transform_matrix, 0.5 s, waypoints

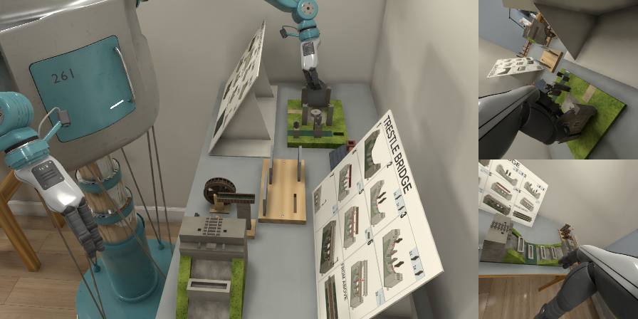R 405 -188 238, 0 0 -100, 100 0 0, 96, tips 15 -12 123, 21 106 124, 4 106 125. L 247 669 106, 18 30 -94, -61 78 14, 14, tips 16 -33 125, 21 -61 125, 4 -61 125. Base. Camera 955 -299 768, -58 51 -63, 69 73 -4
right matrix: 0.000 1.000 0.000 0.405 1.000 0.000 0.000 -0.188 0.000 0.000 -1.000 0.238; gripper: 0.096; thumb: 0.015 -0.012 0.123; index: 0.021 0.106 0.124; middle: 0.004 0.106 0.125
left matrix: -0.774 -0.607 0.181 0.247 -0.543 0.783 0.305 0.669 -0.327 0.138 -0.935 0.106; gripper: 0.014; thumb: 0.016 -0.033 0.125; index: 0.021 -0.061 0.125; middle: 0.004 -0.061 0.125
base: 0.000 0.000 0.000

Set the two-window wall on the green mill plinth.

left matrix: -0.816 -0.546 0.187 0.253 -0.493 0.828 0.266 0.653 -0.301 0.125 -0.946 0.152; thumb: 0.016 -0.032 0.125; index: 0.021 -0.062 0.125
